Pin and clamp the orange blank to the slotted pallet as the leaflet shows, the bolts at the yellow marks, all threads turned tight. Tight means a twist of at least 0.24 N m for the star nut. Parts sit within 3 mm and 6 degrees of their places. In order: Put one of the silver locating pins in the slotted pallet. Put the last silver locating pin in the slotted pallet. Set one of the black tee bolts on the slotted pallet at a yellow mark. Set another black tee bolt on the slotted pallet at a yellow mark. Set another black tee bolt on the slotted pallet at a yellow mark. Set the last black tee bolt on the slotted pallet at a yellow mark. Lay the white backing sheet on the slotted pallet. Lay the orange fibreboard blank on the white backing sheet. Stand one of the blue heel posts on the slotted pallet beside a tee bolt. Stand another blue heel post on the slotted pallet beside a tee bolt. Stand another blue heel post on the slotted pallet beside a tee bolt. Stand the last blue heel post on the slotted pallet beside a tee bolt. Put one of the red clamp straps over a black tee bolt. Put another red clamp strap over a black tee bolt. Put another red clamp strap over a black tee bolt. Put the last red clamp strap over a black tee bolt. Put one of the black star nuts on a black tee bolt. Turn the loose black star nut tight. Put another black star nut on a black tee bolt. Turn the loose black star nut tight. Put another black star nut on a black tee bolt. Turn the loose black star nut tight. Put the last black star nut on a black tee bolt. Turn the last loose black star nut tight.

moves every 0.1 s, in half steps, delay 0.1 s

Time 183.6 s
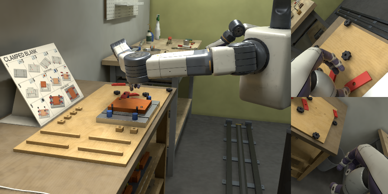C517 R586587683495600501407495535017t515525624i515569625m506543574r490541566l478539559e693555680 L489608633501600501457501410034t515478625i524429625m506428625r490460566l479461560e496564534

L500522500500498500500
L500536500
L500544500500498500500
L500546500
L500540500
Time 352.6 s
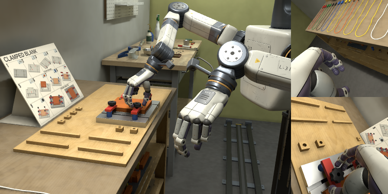C517 R495605562497600499417497445040t515519624i524574625m506574625r490541566l478539560e538523649 L530586422496600499572504569032t515477624i523430626m506430625r490460566l478461559e625551405

R496500499498434500500
R496498501498446502500
R495498503498452500500e502514511
R496498501500454500500e498556528
R498500502500452500500e494582534
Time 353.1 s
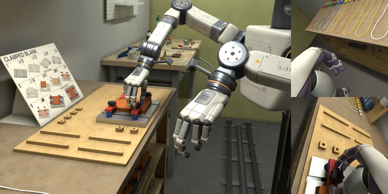C517 R494605562498600497453497412040t515519624i524574625m506574625r490541566l478539560e540524651 L530586422496600499572504569032t515477624i523430626m506430625r490460566l478461559e625551405

R498502502500444500500e492586527
R498500502500432500500
R500500500500424500500
R498500498498410500500
R498502500500394500500e451540438
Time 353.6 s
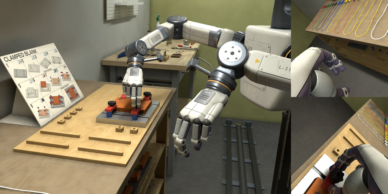C517 R494605562500600497511497401040t515519624i524574625m506574625r490541566l478539560e535541652 L530586422496600499572504569032t515477624i523430626m506430625r490460566l478461559e625551405

R497502497500380500500
R497500497500374500500e440518392
R499502496500374500500e447508383
R499500496502372500500
R498500498502372500500e464496379
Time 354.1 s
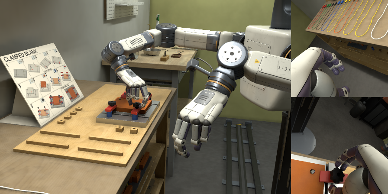C517 R494605562503600497593496463040t515519624i524574625m506574625r490541566l478539560e522546627 L529586422496600499572504569032t515477624i523430626m506430625r490460566l478461559e625551405

R498500498504374501500
R500500498503374503500e486476409
R500500498503376503500e496458427
R500498500503388503500e500456447
R498498500503422503500e503462468
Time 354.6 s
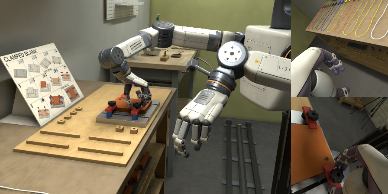C517 R494605561504600501578497563040t515519624i524574625m506574625r490541566l478539560e518540606 L530586422496600499572504569032t515477624i523430626m506430625r490460566l478461559e625551405

R498498502503454503500t500510500i500490500m500490500e504466480
R498500502t500508499i500497500m500496499l500500499
Rt500502500i500498500m500497500l501500500
R500500500500500500500t500504499i499497499m500497499
Rt502520494i499488497m500488496r500500498l500500498
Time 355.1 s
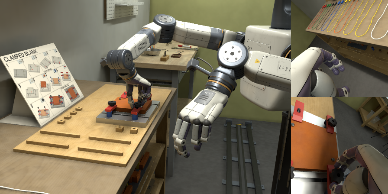C517 R494605562502600503563496577030t515524624i524569625m506569625r490541566l479539559e519536604 L530586422496600499572504569032t515477624i523430626m506430625r490460566l478461559e625551405

Rt504536486i498480494m500481492r500500497l500500497
Rt505540482i498480493m499480491
Rt504537484i497481494m499481492r500500497l501501497
Rt503529490i497486496m499485495r500500497
Rt502527491m500486495l501501498
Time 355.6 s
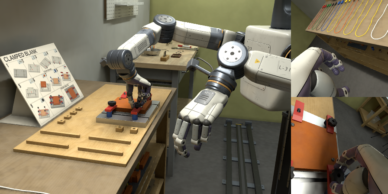C517 R494605562502600503563496577025t516527623i524567625m506567625r490541561l479540555e519536604 L530586422496600499572504569032t515477624i523430626m506430625r490460566l478461559e625551405

Ri498486496r500500497l500500498
R500500500500506500500t502526491i499487496l500500498
R500500502500544500500
R500502502500590500500t502525491m500487495r500501498l500501498e500516527
R499502504500618500500t503527490i498487496m500486494
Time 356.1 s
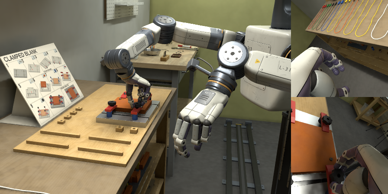C517 R494605562503600502583497556025t515526624i524566625m506568625r490541558l479540553e519538606 L530586422496600499572504569032t515477624i523430626m506430625r490460566l478461559e625551405

R499500504500624500500t504531488i497485495m499483493e505514567
R499500504498626500500t505536485i497482494m499480492r499501499l500501499e511508587
R502500502498626500500t506539483i497481493m499479491
R502500502498628500500r499501499e532494614
R502502502500626500500t505538483m499480491r500501499
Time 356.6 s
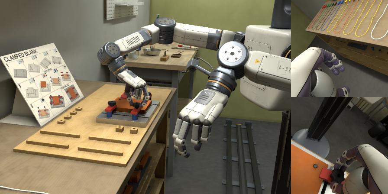C517 R494605562503600499587497452025t515527624i524566625m506568625r490542556l478542551e523540628 L530586422496600499572504569032t515477624i523430626m506430625r490460566l478461559e625551405

R502500502500626502500t505536484i497482494m499481492
R502502500498624502500t505535485i498483494
R502500500498616502500t505534486i498484495m499482492
R502500500498604502500t505533487
R502500498498590502500t505532487m499483493e539446536
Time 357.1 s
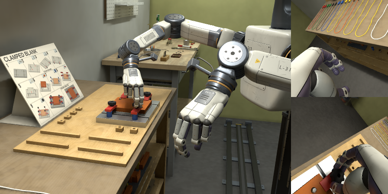C517 R494605562501600497504497400025t515527624i524566625m505568625r490543556l478542551e536535651 L530586422496600499572504569032t515477624i523430626m506430625r490460566l478461559e625551405

R502500498498568502500t505531488i497485495
R500500498500548502500t504531488
R500502498500540500500t504529489i498486496m501485494
R500502498500538500500t503521493i499489497m501489496
R500500500500538500500t503522493e506430462
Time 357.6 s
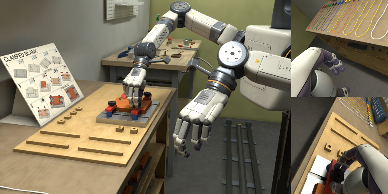C517 R494605562499600497458497409025t515527624i524567625m506568625r490543556l478542551e540520649 L530586422496600499572504569032t515477624i523430626m506430625r490460566l478461559e625551405

R502500500500538500500t503525492i498488497m499486495e505450470
R502502498500542500500t503523493i498489497m499487495e502486492
R500502498500544500500t503525492i498488497e497524514
R498502500500546500500t503528490i498486496m500485494e492548525
R498502502500546500500t504533487i498484495m500483493e490556524
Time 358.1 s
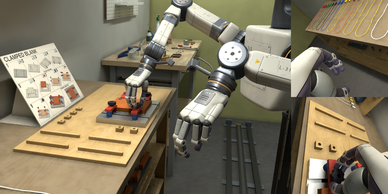C517 R495605562498600498429497429026t515526624i523566625m506567625r490543556l478542551e540518648 L530586422496600499572504569032t515477624i523430626m506430625r490460566l478461559e625551405

R498500500500548500500t505537483i498481493m499481491e487554513
R498500500500560500500t505539482m499480491e480550499
R498502500500584500500t505536484m499481491
R498500500500604500500t505537483m500480491
R498500498502618500500t505536485i497482494m500481492e444492395
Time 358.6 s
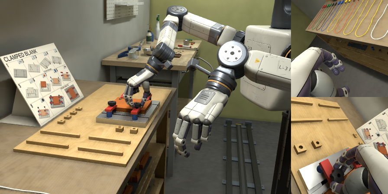C517 R494605562497600499401497485025t515527624i525566625m506567625r490543556l478542551e533528644 L530586422496600499572504569032t515477624i523430626m506430625r490460566l478461559e625551405

R498502498502614500500t505534486i497483494m500482492
R498500498502586500500t504532488i497485495m499483493
R500500498502552500500t503521493i498490497m499489496e481496447
R500500500502522500500t501505499i500498499m500497499
Rt500499500i500501500m501501500
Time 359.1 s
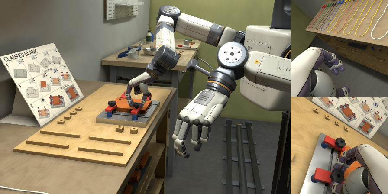C517 R494605562496600501411496546026t515526624i525566625m506568625r490543556l478542551e525527626 L529586422496600499572504569032t515477624i523430626m506430625r490460566l478461559e625551405

R500500500500502498500t500497500i500503500m500504500
Rt500493500i500506500m500506500r500500501l500500501
R500502500500500500500t500493500i499508500m500508500r500500503l500498504
Rt500496500i499505500m500503500r500499503l500499503
Ri499502500r500498507l501498505
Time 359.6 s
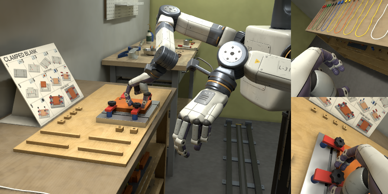C517 R494606562497600502412496547042t515518624i524575625m507576625r490542558l478541554e525527626 L530586422496600499572504569032t515477624i523430626m506430625r490460566l478461559e625551405

R500500502500486500500t500501500i500499500r500499504l500500503
R502500502500442498500m500499500r500500504l500500503
R503500505500400500500r500500502l500500502e541502600
R503500505500376500500r500500502
R503498505498378500500e558508605
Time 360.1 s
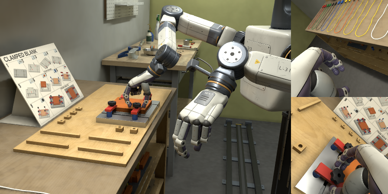C517 R495606562497600501400497491040t515519624i524574625m507574625r490541564l478540558e532528641 L530586422496600499572504569032t515477624i523430626m506430625r490460566l478461559e625551405

R500498502498398502500r500500502l501500501
R498498500498416502500r500499501e535486543
R500500500498424500500r500499501
R498498502498432500500l500499501
R498498502498440500500
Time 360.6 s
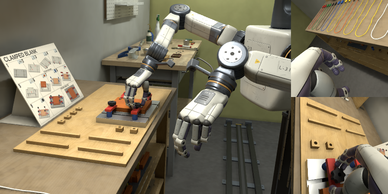C517 R495606562498600498434497425040t515519624i524574625m507574625r490540566l479540559e540525652 L530586422496600499572504569032t515477624i523430626m506430625r490460566l478461559e625551405

R496498501500446502500e501530515
R496498499500446502500e497560522
R498502502500444500500e494576519
R498500500498434500500e488584508
R500500500498422500500e477594491
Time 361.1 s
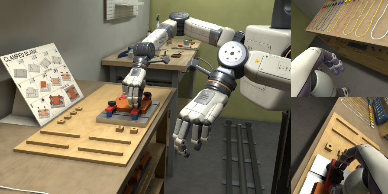C517 R494606562499600497478497402040t515519624i524574625m507574625r490540566l479539560e539539655 L530586422496600499572504569032t515477624i523430626m506430625r490460566l478461559e625551405

R500500500500414500500e468580470
R498502502500400500500
R497500497500384500500
R497498495500374500500e436514391
R499500496500372500500
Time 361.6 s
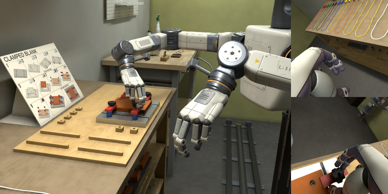C517 R494606562502600497564496423040t515519624i524574625m507574625r490540566l479539560e527552640 L529586422496600499572504569032t515477624i523430626m506430625r490460566l478461559e625551405

R499498496502372500500e453488381
R499498496502372500500e462478379
R499498496503374503500e472460387
R498500498503372503500e484448400
R498498498503372503500e493436414
